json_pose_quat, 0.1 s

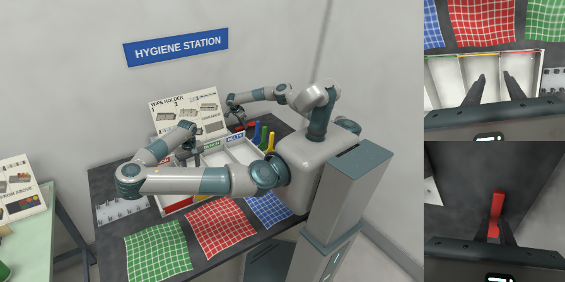R 770 -251 17, -3 -42 -91, 100 -6 0, 23. L 427 342 152, 0 0 -100, 0 100 0, 52. Base. Camera -369 683 982, 69 -40 -60, -53 -85 -4
{"right": {"position": [0.770, -0.251, 0.017], "rotation": [0.145, 0.712, 0.669, -0.157], "gripper": 0.023}, "left": {"position": [0.427, 0.342, 0.152], "rotation": [0.001, 0.002, 1.000, -0.001], "gripper": 0.052}, "base": [0.000, 0.000, 0.000]}

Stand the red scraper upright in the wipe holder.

{"right": {"position": [0.770, -0.251, 0.051], "rotation": [0.144, 0.712, 0.669, -0.156], "gripper": 0.000}, "left": {"position": [0.426, 0.342, 0.152], "rotation": [0.002, 0.002, 1.000, 0.000]}}
